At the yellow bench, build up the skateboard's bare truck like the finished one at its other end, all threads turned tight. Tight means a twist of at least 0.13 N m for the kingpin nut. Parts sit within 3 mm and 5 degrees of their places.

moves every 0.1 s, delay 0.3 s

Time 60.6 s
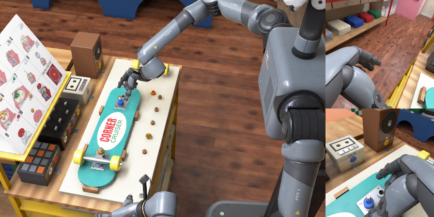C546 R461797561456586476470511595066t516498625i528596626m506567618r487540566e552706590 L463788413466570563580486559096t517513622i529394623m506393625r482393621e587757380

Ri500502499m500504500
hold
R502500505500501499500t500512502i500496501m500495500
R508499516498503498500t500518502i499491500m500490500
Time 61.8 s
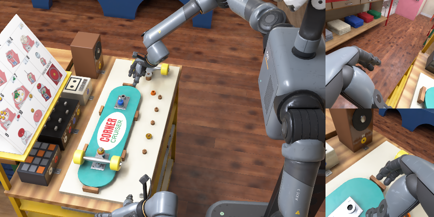C546 R471797583461588473483522596057t516513624i527586625m506586625r487540566e563701598 L463788413466570563580486559096t517513622i529394623m506393625r482393621e587757380

R522498548494508494500t500503500i500496500m500497500
R522499546494508494500t501500500
R521502545494509493500t501505499i500495499m500496499r500500499
R518507541494509493500t500501500i500499500m500499500r500500501
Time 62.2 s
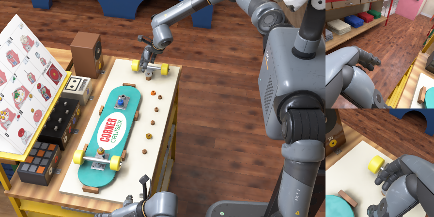C546 R482796606466589469498532595039t516518624i526574625m506574625r487540566e574696602 L463788413466570563580486559096t517513622i529394623m506393625r482393621e587757380

R513513531495508494500t500501500
R505519514496505496500i500502500m500502500r500500501e490511496
R500517502498503498500m500501500e490509496
R498509498
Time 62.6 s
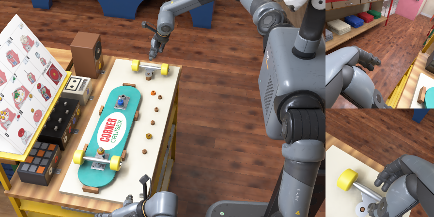C546 R491797624470589465514540591034t517521623i526571625m506571624r487540566e576699603 L464788413466570563580486559096t517513622i529394623m506393625r482393621e587757380

hold
R500499500500500500500
hold
hold
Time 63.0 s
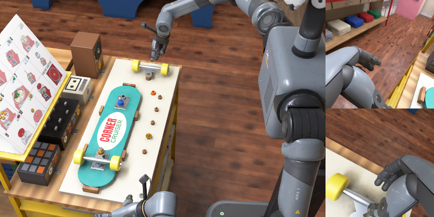C546 R491803626471589464519542589036t517520624i526573625m506573624r487540567e573702602 L463788413466570563580486559096t517513622i529394623m506393625r482393621e587757380

R497508497
R493515493500499500500
R492518492
R493516493
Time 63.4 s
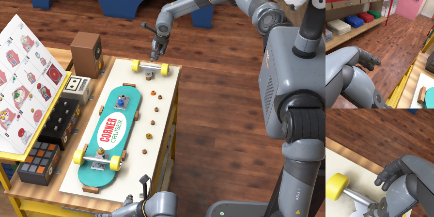C546 R491803626471589464519542589036t517520624i526573625m506573624r487540567e572703601 L464788413466570563580486559096t517513622i529394623m506393625r482393621e587757380

R496512495
R498509497
R499504498
hold
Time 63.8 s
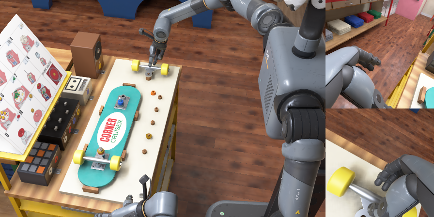C546 R488810623472589463518542589036t517520624i526573625m506573624r487540567e569707600 L463788413466570563580486559096t517513622i529394623m506393625r482393621e587757380

hold
R500500500t500503500i500498500m500497500
Rt500505500i500495500m500495500
Rt500505500m500495500
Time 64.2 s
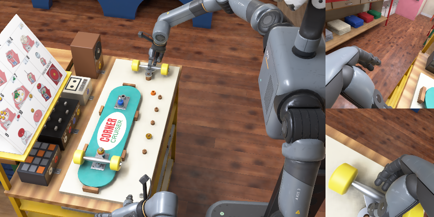C546 R488812622472589463518542589036t517520624i526573625m506573624r487540567e568709599 L463788413466570563580486559096t517513622i529394623m506393625r482393621e587757380

Rt500505500i500495500m500495500
Rt500504500i500495500m500495500
Rt500504500i500495500m500495500
Rt500504500i500495500m500495500
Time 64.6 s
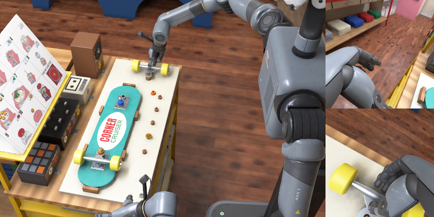C546 R487812622472589463518542589026t517525624i525568625m506568624r487540567e568709599 L463788413466570563580486559096t517513622i529394623m506393625r482393621e587757380

Rt500504500i500495500m500499500
Rt499500500i500495500m500501500
Rt500502499i500499499m500498499
Rt501514496i500495498m500493497r500500498
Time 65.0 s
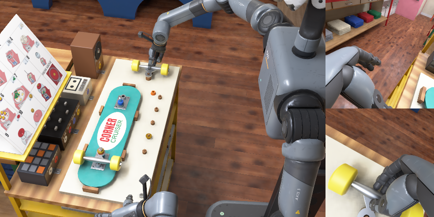C546 R488812622472589463518542589017t517529624i525562625m506563625r487540567e568709599 L463788413466570563580486559096t517513622i529394623m506393625r482393621e587757380

Rt503526491i499489496m500487495r500500497
Rt504533486i499485494m500485493r500500497
Rt504531487m500485493r500500497
Ri499485494m500485493r500500497
Rr500500497
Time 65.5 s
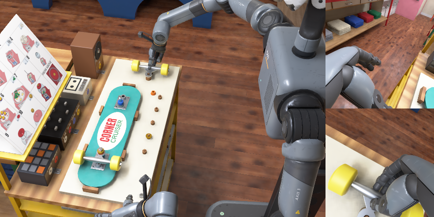C546 R487812622472589463518542589013t517531623i525560624m506561624r487540565e568709599 L463788413466570563580486559096t517513622i529394623m506393625r482393621e587757380

Rr500500497
hold
R500496500r500501497
R500491500
